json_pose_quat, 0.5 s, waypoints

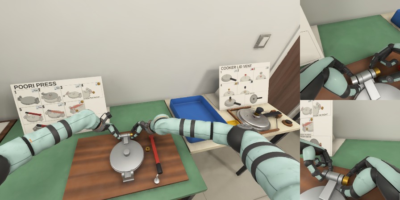R 548 -35 45, -13 73 -67, 97 -3 -22, 13, tips 12 21 104, 14 56 105, 6 37 54. L 553 32 42, -46 -58 -68, -84 2 54, 13, tips 13 -21 104, 14 -57 105, 6 -37 53. Base. Head -13 33. Camera 132 -21 610, 75 -19 -63, -23 -97 2
{"right": {"position": [0.548, -0.035, 0.045], "rotation": [0.348, -0.686, -0.604, -0.209], "gripper": 0.013, "thumb": [0.012, 0.021, 0.104], "index": [0.014, 0.056, 0.105], "middle": [0.006, 0.037, 0.054]}, "left": {"position": [0.553, 0.032, 0.042], "rotation": [0.400, 0.699, -0.593, 0.014], "gripper": 0.013, "thumb": [0.013, -0.021, 0.104], "index": [0.014, -0.057, 0.105], "middle": [0.006, -0.037, 0.053]}, "base": [0.000, 0.000, 0.000], "head": [-0.232, 0.583]}

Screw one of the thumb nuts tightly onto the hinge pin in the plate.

{"right": {"position": [0.548, -0.036, 0.044], "rotation": [0.348, -0.687, -0.602, -0.211], "gripper": 0.000, "thumb": [0.014, 0.035, 0.101], "index": [0.015, 0.042, 0.101], "middle": [0.006, 0.036, 0.058]}, "left": {"position": [0.553, 0.031, 0.044], "rotation": [0.397, 0.700, -0.594, 0.013], "gripper": 0.000, "thumb": [0.014, -0.036, 0.101], "index": [0.015, -0.043, 0.102], "middle": [0.005, -0.036, 0.059]}, "base": [0.000, 0.000, 0.001]}
